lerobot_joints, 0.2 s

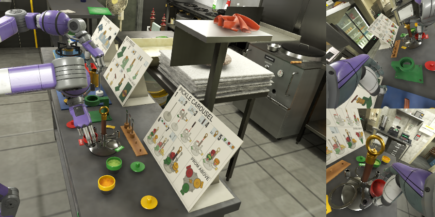R joints 127 20 -124 113 -97 98 8, 436 -143 69, 20 -4 -98, -5 -100 3, 52, tips 15 14 124, 23 80 125, 6 81 125, -10 43 56. L joints 127 62 -99 97 107 -56 -16, 538 222 202, 0 0 -100, -66 75 -1, 33, tips 15 -23 124, 24 -70 125, 6 -70 125, -10 -40 66. Torso joints 452. Base. Camera 250 -1068 748, 41 77 -49, 90 -42 11
{"right_j1.pos": 127.4, "right_j2.pos": 19.9, "right_j3.pos": -123.9, "right_j4.pos": 113.5, "right_j5.pos": -96.9, "right_j6.pos": 98.0, "right_j7.pos": 7.6, "right_grip.pos": 54, "right_thumb_x.pos": 15.5, "right_thumb_y.pos": 13.7, "right_thumb_z.pos": 124.4, "right_index_x.pos": 23.4, "right_index_y.pos": 80.1, "right_index_z.pos": 125.4, "right_middle_x.pos": 5.9, "right_middle_y.pos": 80.6, "right_middle_z.pos": 125.3, "right_ring_x.pos": -10.0, "right_ring_y.pos": 43.1, "right_ring_z.pos": 55.9, "left_j1.pos": 127.1, "left_j2.pos": 61.6, "left_j3.pos": -99.3, "left_j4.pos": 97.3, "left_j5.pos": 106.5, "left_j6.pos": -55.6, "left_j7.pos": -16.3, "left_grip.pos": 34, "left_thumb_x.pos": 14.8, "left_thumb_y.pos": -22.8, "left_thumb_z.pos": 124.0, "left_index_x.pos": 23.7, "left_index_y.pos": -70.5, "left_index_z.pos": 125.3, "left_middle_x.pos": 6.0, "left_middle_y.pos": -70.4, "left_middle_z.pos": 125.4, "left_ring_x.pos": -9.9, "left_ring_y.pos": -40.2, "left_ring_z.pos": 65.8, "t1.pos": 452.2, "forward.pos": 0.0, "left.pos": 0.0, "turn_left.pos": 0.0}

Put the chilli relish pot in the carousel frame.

{"right_j1.pos": 126.8, "right_j2.pos": 19.7, "right_j3.pos": -124.2, "right_j4.pos": 113.2, "right_j5.pos": -97.5, "right_j6.pos": 97.7, "right_j7.pos": 7.8, "right_grip.pos": 38, "right_thumb_x.pos": 16.0, "right_thumb_y.pos": 26.4, "right_thumb_z.pos": 122.6, "right_index_x.pos": 23.1, "right_index_y.pos": 75.0, "right_index_z.pos": 125.2, "right_middle_x.pos": 6.0, "right_middle_y.pos": 74.0, "right_middle_z.pos": 124.5, "right_ring_x.pos": -10.0, "right_ring_y.pos": 43.2, "right_ring_z.pos": 55.9, "left_j1.pos": 127.1, "left_j2.pos": 61.6, "left_j3.pos": -99.3, "left_j4.pos": 97.3, "left_j5.pos": 106.5, "left_j6.pos": -55.6, "left_j7.pos": -16.3, "left_grip.pos": 34, "left_thumb_x.pos": 14.9, "left_thumb_y.pos": -22.4, "left_thumb_z.pos": 124.2, "left_index_x.pos": 23.6, "left_index_y.pos": -70.6, "left_index_z.pos": 125.5, "left_middle_x.pos": 6.0, "left_middle_y.pos": -70.3, "left_middle_z.pos": 125.4, "left_ring_x.pos": -9.8, "left_ring_y.pos": -40.2, "left_ring_z.pos": 65.9, "t1.pos": 452.2, "forward.pos": 0.1, "left.pos": 0.0, "turn_left.pos": 0.0}
